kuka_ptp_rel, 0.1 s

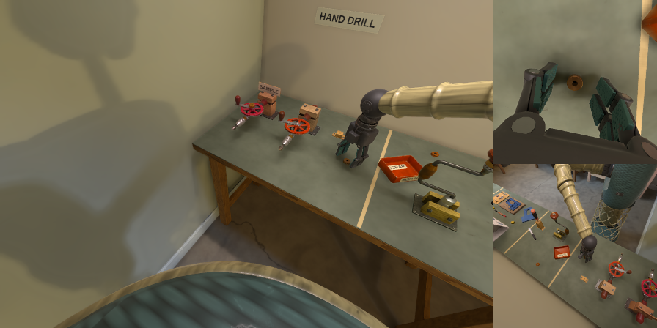R joints 115 19 48 89 -62 -60 -91, 814 -49 815, 0 0 -100, -59 -81 0, 64. Torso joints 540. Base. Camera 121 37 1388, 60 32 -73, 47 -88 0

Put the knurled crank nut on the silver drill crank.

PTP_REL {A1 -0.02, A2 -0.03, A3 -0.18, A4 0.00, A5 0.05, A6 0.18, A7 -0.06}
GRIP(41.8)
SET_torso({t1 -0.9})
